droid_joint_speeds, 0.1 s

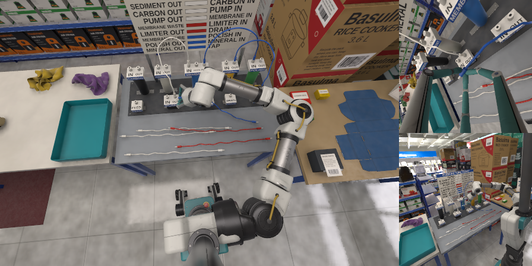R joints 106 38 -83 104 -105 70 53, 652 5 980, 53 30 -80, -79 -17 -59, 5, tips 0 -16 198, 5 3 196, -5 3 196. Torso joints 242. Base. Camera 156 -15 1739, 35 -6 -93, -16 -99 0

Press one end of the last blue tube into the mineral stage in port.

[0.21, 0.18, -0.11, 0.06, -0.15, 0.12, -0.62, 0.83, 0.000, 0.000, 0.000, 0.000, 0.000, 0.000, 0.000, 0.000, 0.000, 0.001, 0.000, 0.000, 0.00]
